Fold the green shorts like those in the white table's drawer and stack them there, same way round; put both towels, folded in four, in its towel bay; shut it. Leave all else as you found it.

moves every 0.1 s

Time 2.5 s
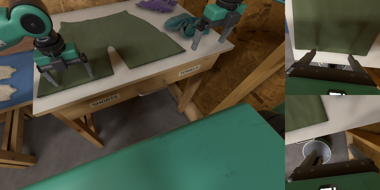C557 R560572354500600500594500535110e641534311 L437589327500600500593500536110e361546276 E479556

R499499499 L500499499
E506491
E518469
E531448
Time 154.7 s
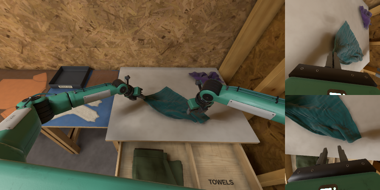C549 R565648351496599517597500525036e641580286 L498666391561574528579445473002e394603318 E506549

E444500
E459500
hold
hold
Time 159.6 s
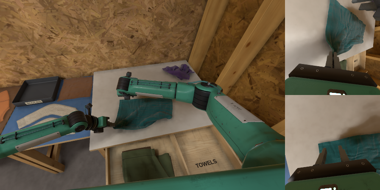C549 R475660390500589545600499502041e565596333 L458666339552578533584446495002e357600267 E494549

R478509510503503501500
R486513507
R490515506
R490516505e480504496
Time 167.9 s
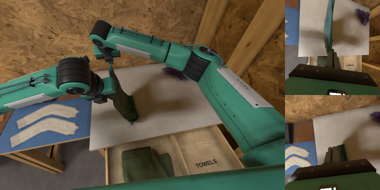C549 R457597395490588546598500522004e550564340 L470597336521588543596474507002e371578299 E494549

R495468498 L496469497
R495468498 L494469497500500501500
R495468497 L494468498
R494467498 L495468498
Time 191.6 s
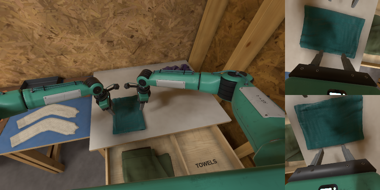C549 R495661371486599497480500598062e585584335 L455662363524597505522499402061e375581302 E494549

R497522502 L502522503
R498523501 L501523502
R498524502 L501524503
R498524502 L502524503
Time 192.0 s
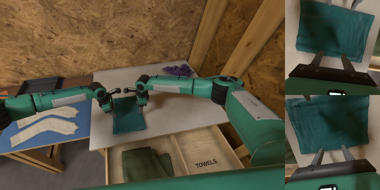C549 R493672373486599497479501598062e580590334 L455672365524597505522500402061e378586303 E494549

R499520502e490509499 L502520502500500500500e510508503
R500514501 L501514501
R500510499 L501510499
R501510498 L500510498
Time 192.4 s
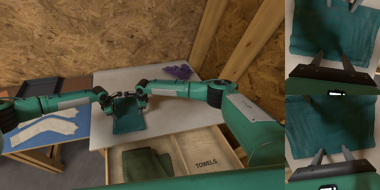C549 R493679373486599497479500598062e578593333 L456680366524597505522500402062e381590303 E494549

R501508498 L500507499
hold
L500504499
hold
hold
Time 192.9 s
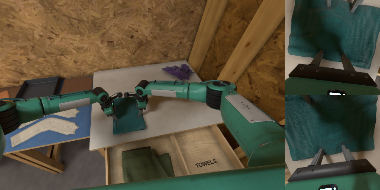C549 R493681374486599497479500598062e577594333 L456681367524597506522500402061e381591304 E494549

R501504498500499500490 L500504499500500500490
hold
R501504499499500500497
L500504498499500500497
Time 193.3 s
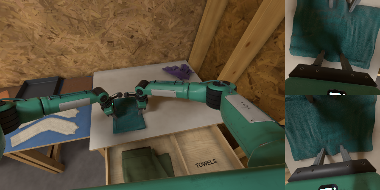C549 R492681374486599497478500598050e577594334 L456681367524597506522501402049e381591304 E494549

hold
hold
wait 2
R501504499500500500490 L500504498499500500490
R501504499500500500490
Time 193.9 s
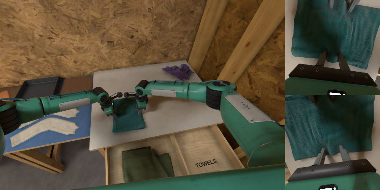C549 R492680374486599497478500598040e577594333 L456681367524597506522500402040e381591304 E494549

R502504499500500500490 L500504498500500500497
hold
L499504498499500501500
hold
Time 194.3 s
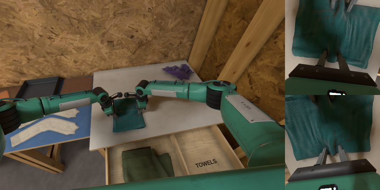C549 R492680374486599497478499598037e577594333 L456681367524597506522500402037e381591304 E494549

hold
hold
R502504498500501499490 L499504498500500500490
hold
hold
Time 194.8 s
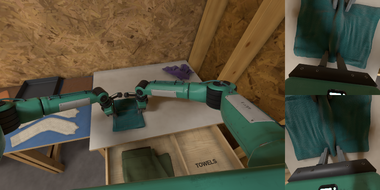C549 R492680374486599498479499598028e577594333 L456681367524597506522501402028e381591304 E494549

L500504498499500500497
hold
hold
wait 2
R501504499499500500490 L500504498499500501490
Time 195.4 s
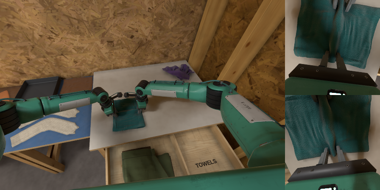C549 R492680374486599498479499598028e577594333 L456681367524597506522500402025e381591304 E494549

L500504498499500501490
hold
L500504498500500500500
hold
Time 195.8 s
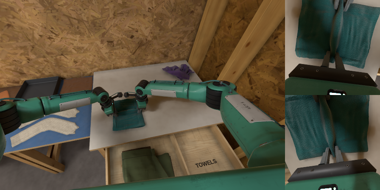C549 R492680374486599497479500598019e577594333 L456681367524597506522500402018e381591304 E494549

L499504498500500500496
L499504498499500500509
L500504498499500500490
hold
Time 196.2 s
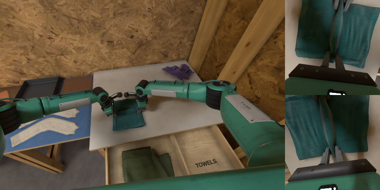C549 R492680374486599497479500598019e577594333 L456681367524597505521500402015e381591304 E494549

L499504498500500501505
L499504498500500501506
hold
hold
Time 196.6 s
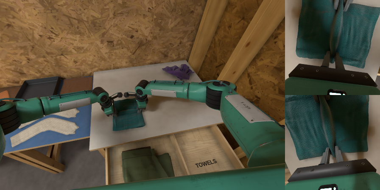C549 R492680374486599497479500598019e577594333 L456681367524597506521501402017e381591304 E494549

R500500500500500500500 L500500500500500500500
hold
R501501499500500500497
R501500499500500500496
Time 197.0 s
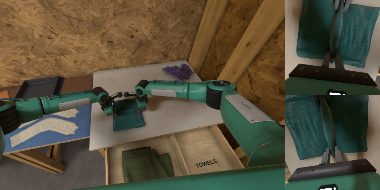C549 R492680374486599497479500598015e577594333 L456681367524597506521500402017e381590304 E494549

hold
R501501499500500500492 L500500499500500500491
R501501499500500500492 L500500499500500500491
R501501499500500500495 L500501499500500500495
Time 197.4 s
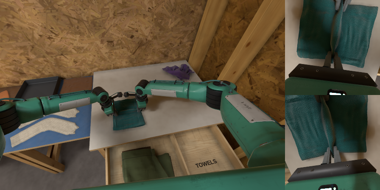C549 R492680374486599497479500598009e577594333 L456681367524597506521500402008e381590304 E494549

R501501499500500500495 L500501498500500500495
hold
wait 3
R501495499 L499495499
R501490499 L499489498
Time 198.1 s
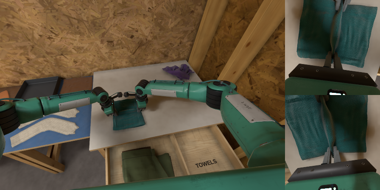C549 R492679374486599497479500598009e577594333 L456680366524597506521501402008e381590303 E494549

R501487500 L499486498500500501500
R502485500 L500485499
R502485499 L500485499
R502486499 L499485498
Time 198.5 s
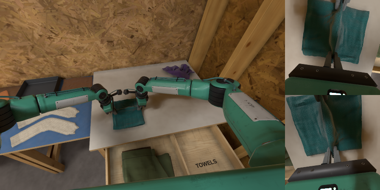C549 R492674374486599497479500598009e579591334 L456674366524597506521501402008e379587303 E494549

R501486500 L499485499
R501486500 L499486499
R502487499 L499486499499500501500
R502486499 L499485498
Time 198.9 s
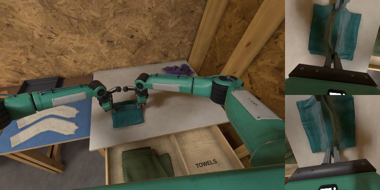C549 R492668374486599497478500598009e581589334 L456668366524597505521500402008e378585303 E494549

R503483498 L500483496e498490502
R503479496e503487503 L500480495e495488501
R503477495 L500478495
R503477495500500499500 L500477494
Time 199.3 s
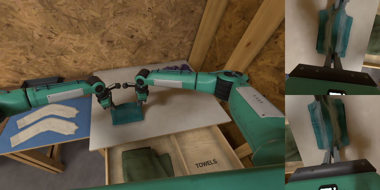C549 R493660372486599497478500598009e583584335 L456660365524597505521500402008e376580303 E494549

R503478496 L500477494
R503478495 L500478494
R503478495 L500478495
R503478495 L500478495
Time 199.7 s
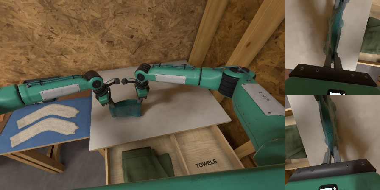C549 R493650371486599497478500598009e586579336 L456650363524597505521500402008e373576302 E494549

R503478495 L500478494
R503479496 L500479494e497488500
R502486497 L500487496
hold
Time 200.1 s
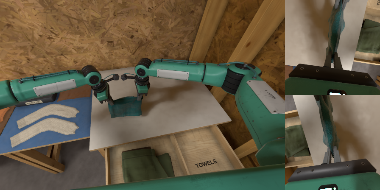C549 R494642369486599497478500598009e587576336 L457642361524597505521500402008e372572302 E494549

L499499499
hold
hold
hold
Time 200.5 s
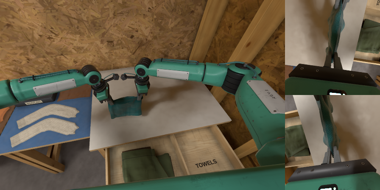C549 R493642369486599497478500598009e587576336 L457642361524597505521500402008e372572302 E494549

hold
hold
hold
hold
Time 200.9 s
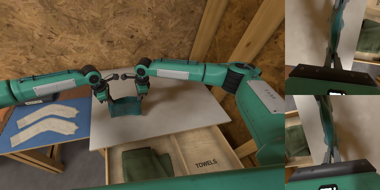C549 R493642369486599497478500598009e587576336 L457642361524597505521500402008e372572302 E494549

hold
hold
hold
hold
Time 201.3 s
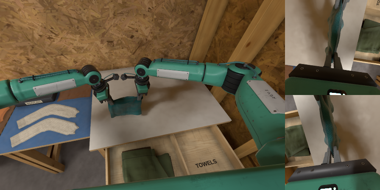C549 R493642369486599497478500598009e587576336 L457642361524597505521500402008e372572302 E494549

hold
hold
hold
hold
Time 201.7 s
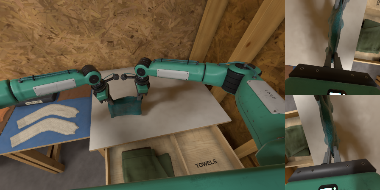C549 R493642369486599497478500598009e587576336 L457642361524597505521500402008e372572302 E494549

hold
hold
hold
hold
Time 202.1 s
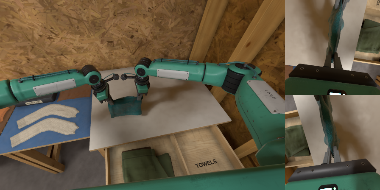C549 R493642369486599497478500598009e587576336 L457642361524597505521500402008e372572302 E494549

hold
hold
hold
hold
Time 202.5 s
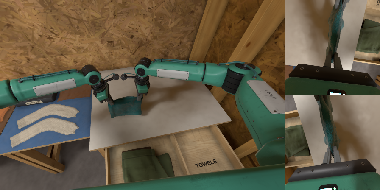C549 R493642369486599497478500598009e587576336 L457642361524597505521500402008e372572302 E494549

hold
hold
B499500496
B496501485
B492503472
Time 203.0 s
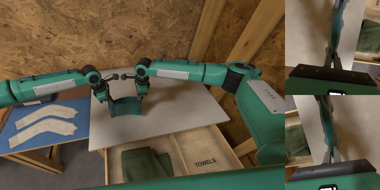C549 R494642369486599497478500598009e588576336 L457642361524597505521500402008e372571301 E494549

B488504460
B484504450
B482505441
B480506434
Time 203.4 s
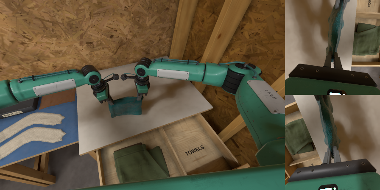C549 R494642369486599497478500598008e588576336 L457642361524597505522500402008e372571301 E494549

B479507429
B478508427
B479508427
B479507430
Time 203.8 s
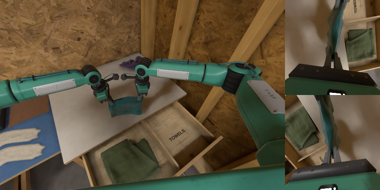C549 R493642369486599497478500598008e587576336 L457642361524597505522500402008e371572302 E494549

B481506435
B483505442
B486504452
B489503462
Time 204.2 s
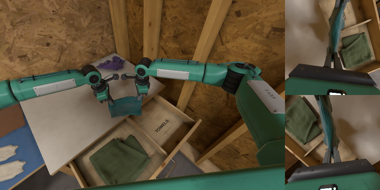C549 R493642369486599497478500598008e587576336 L456642361523597505522500402008e371572302 E494549

B492502475
B496501488
hold
hold
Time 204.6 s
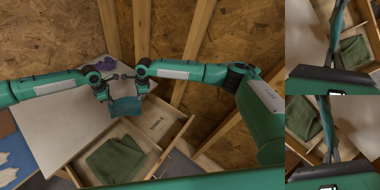C549 R493642369486599497478500598008e587576337 L456642361523597505522500402008e372572302 E494549

hold
hold
hold
R501499498500500500500 L501499498500500500500 E499501
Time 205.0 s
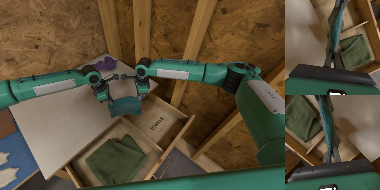C549 R494642369486599497478500598008e587576336 L457642361524597505522500402008e372572302 E494549

E491511
E480526
L500499499 E475532
R501499499 E481524
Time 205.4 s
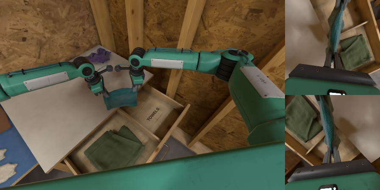C554 R485641369486599496471500596008e581574343 L449641359523597506528500404008e368570295 E491553

hold
hold
hold
hold
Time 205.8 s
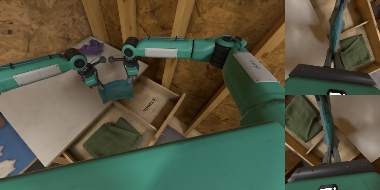C556 R480640370486599495468500595008e577574346 L444640358523597507532500405008e365569291 E489556

hold
hold
hold
hold
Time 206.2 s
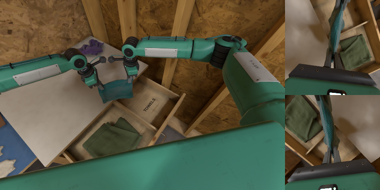C556 R480640370486599495468500595008e577574346 L444640358523597507532500405008e365569291 E488556

hold
hold
hold
hold
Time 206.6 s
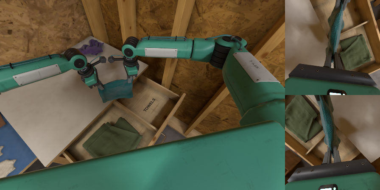C556 R480640370486599495468500595008e577574346 L444640358523597507532500405008e365569291 E488556

hold
hold
hold
hold
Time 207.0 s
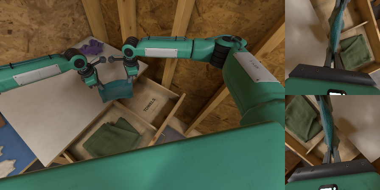C556 R480640370486599495468500595008e577574346 L444640358523597507532500405008e365569291 E488556

hold
hold
hold
hold
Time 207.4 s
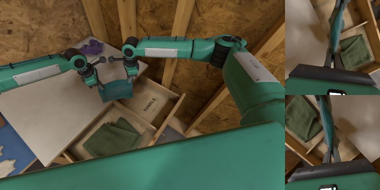C556 R480640370486599495468500595008e577574346 L444640358523597507532500405008e365569291 E488556

hold
hold
hold
hold
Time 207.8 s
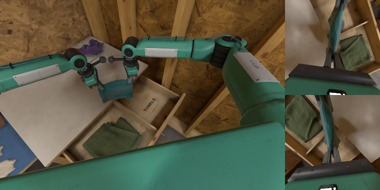C556 R480640370486599495468500595008e577574346 L444640358523597507532500405008e365569291 E488556

hold
hold
hold
hold
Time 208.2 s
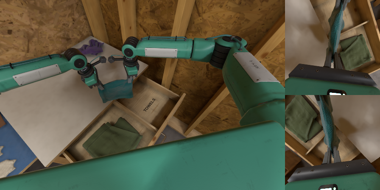C556 R480640370486599495468500595008e577574346 L444640358523597507532500405008e365569291 E488556

hold
hold
hold
hold
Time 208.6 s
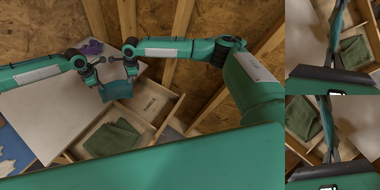C556 R480640370486599495468500595008e577574346 L444640358523597507532500405008e365569291 E488556

hold
hold
hold
hold
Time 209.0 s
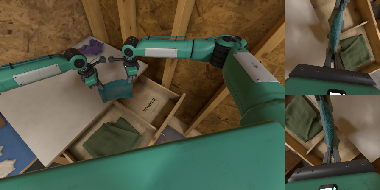C556 R480640370486599495468500595008e577574346 L444640358523597507532500405008e365569291 E488556

hold
hold
hold
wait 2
R506500509502496501500 L509500503502496501500
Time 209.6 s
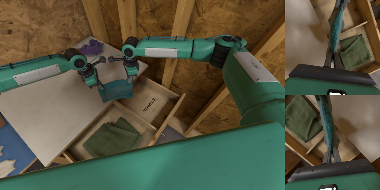C556 R480640370486599495467500594008e577574346 L444640358523597508533500405008e365569291 E488556

R511502518503491502500 L518502507503491502500
R513502522503489502500 L522502509503489503500
R513502521503489503500 L521502509503489503500
R512502521504489503500 L520502509504488503500
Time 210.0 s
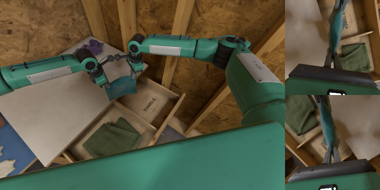C556 R485642380483599497452494588008e580574345 L453642362517597515547506412008e371570296 E488556

R511502520504488502500 L520502508504488502500
R511501521504488502500 L521501508504489502500
R512502521504488503500 L520502508503489503500e522501517
R512502521504488503500 L520502509503488503500e522501516
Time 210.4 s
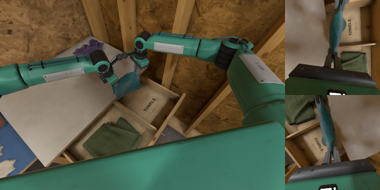C556 R490643390480598500438488577008e582575345 L462643367510597523562512422008e380572303 E488556

R512502521504489502500 L520501509504488502500e523503515
R511501520503489502500 L520502508504488502500e523504514
R511501520503488502500 L519502507504488503500
R511502520504488502500 L519502507503488503500
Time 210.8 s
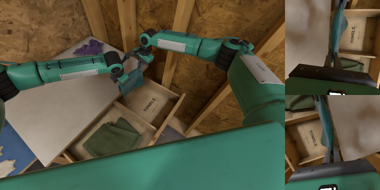C556 R495644399477597500426482565008e583576344 L471644371502596529574519435008e389573309 E488556

R510504519504490502500 L517503507503490502500
R507512512504494503500 L510512504503494503500
R502520504503497503500 L502521500503497503500
R500523500503499503500e497512498 L498524498502499503500
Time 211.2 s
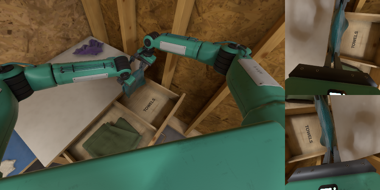C556 R497651404472596502422476557008e583580343 L475651373496594533578524442008e397577312 E488556

R499524500503500502500 L496525498502500503500
R499524500503501502500 L496525498502500503500
R499525499503500503500 L497525498502500504500e509511501
R500524500504500503500 L497525498502500504500e510510501
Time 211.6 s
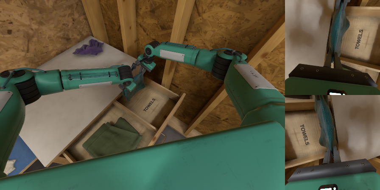C556 R496662404468595506423471557008e583585342 L474662374491593537577530443008e400582312 E488556

R500524500503500503500 L498525498502500503500e508512499
R500524500503500503500 L497525498502500503500
R500525500503501503500 L497525498502500504500
R499524500503501503500 L497525498502500504500
